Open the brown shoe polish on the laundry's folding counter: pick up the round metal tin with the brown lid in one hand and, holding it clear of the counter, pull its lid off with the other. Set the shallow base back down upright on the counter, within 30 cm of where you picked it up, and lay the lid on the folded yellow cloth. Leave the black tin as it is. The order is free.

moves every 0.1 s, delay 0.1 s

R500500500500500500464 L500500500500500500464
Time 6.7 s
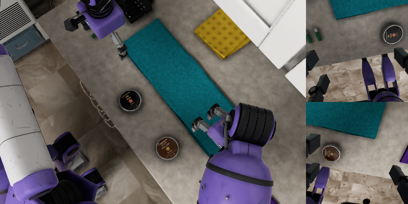C574 R546697278500600500561500421128e519657201 L470696352500600500561500421128e398649394

R500498499502501502500 L503502495
R501496496505502504500 L508504487
R503492492509503506500 L516508475
R504488488512504509500 L523512463
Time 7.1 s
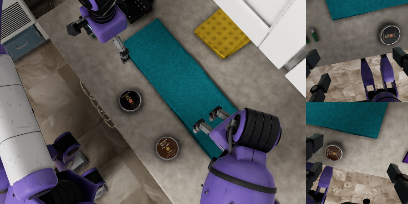C574 R546696277497600503560504420121e519658200 L471697349500600500561500421124e401648393

R504486486514504511500 L527514456e542492483
R504485486515504512500 L528514455e543492479
R503485486515505512500 L527514455e544496477
R503485486514505511500 L527514455e543498475
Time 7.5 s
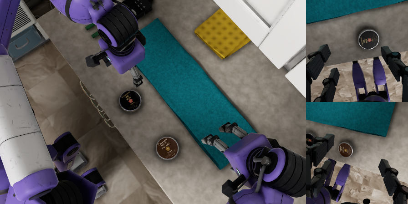C574 R548689271480594527551533421092e516662191 L484703329499600500562501421092e419645386

R504485486514505511500 L528514455e542499472
R504485486515505511500 L528514455e541500469
R504485486515505511500 L528515455e539501467
R504485486514505512500 L528515454
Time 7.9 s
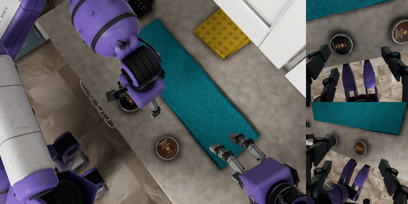C574 R550682265469581549537558428092e512666184 L496710309499600500561501421092e438645373

R504485486514504512500 L528517455
R504485486514504511500 L528520456
R504485487514505511500 L525521461e527509466
R504486488514505511500 L519520469
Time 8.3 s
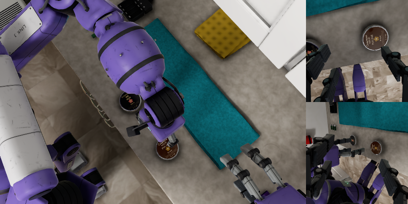C574 R552675259460562567520578441092e509669179 L508718289499600500561501421092e455648357

R502489491512504509500 L512514480
R501493494509503507500 L506508491
R501496497505502504500 L503503498
hold
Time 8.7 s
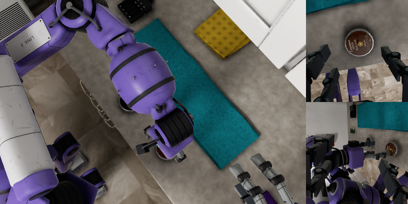C574 R553671255457545579507588454092e506672176 L513723282499600500561501421092e461651348

hold
hold
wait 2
R499500501
hold
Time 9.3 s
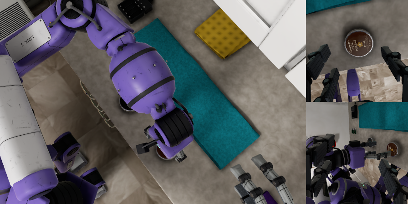C574 R553671255457544579506589454092e506672175 L513723282500600500561500421092e461652348

R500500501
hold
hold
L501511497
L502523495
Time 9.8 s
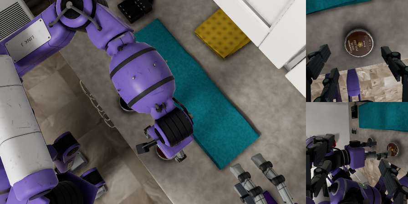C574 R553671255457544579506588454092e506672175 L513723282500600500561500421092e461652348

L502531496
L502531497500500500489
L501524498e505510498
L500514500e502504499
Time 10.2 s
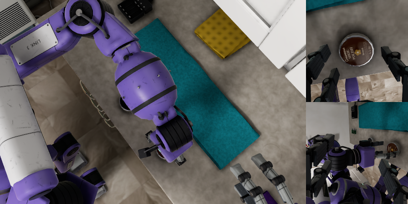C574 R553671255457544579506588454092e506672175 L514735280500600500561500421092e465658347

L499506500
L500502500
hold
L500500500
